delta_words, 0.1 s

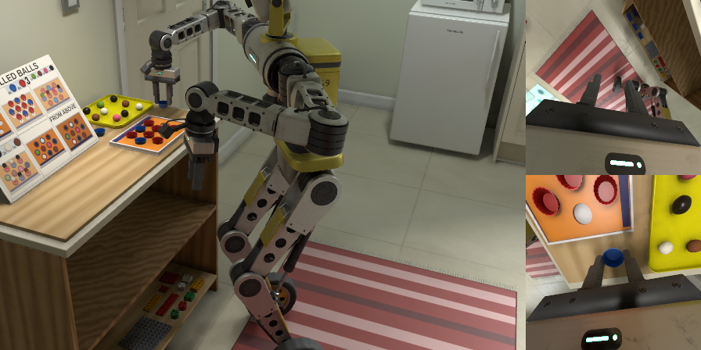R -313 775 1942, -1 100 0, -96 -1 29, 35. L -135 697 1252, -10 99 -3, -29 0 96, 42. Base. Camera 851, 2 48 88, 100 -4 0

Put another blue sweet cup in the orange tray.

R right 8 up 3 near 41 ccw 1 close 3 L right 0 B500500500
